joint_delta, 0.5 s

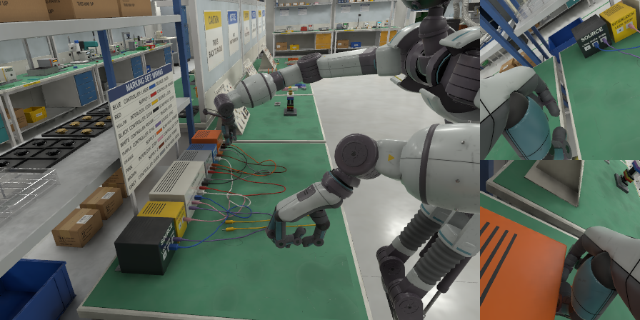R joints 98 45 -99 64 67 -87 125, 810 -498 42, 2 17 -98, -20 -96 -17, 0, tips 20 48 133, 28 67 136, 9 55 82. L joints 122 103 -114 133 51 -57 50, 485 493 187, 1 1 -100, -99 -17 -1, 10, tips 24 -37 133, 26 -80 135, 8 -54 93. Torso joints 508. Base. Camera 507 1110 675, 14 -90 -40, -99 -13 -5

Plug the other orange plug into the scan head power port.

R499488501481501503492501t505510495i501490493m500501498 L499496498496500501501501t500500500i500500500m500500499 B500500500
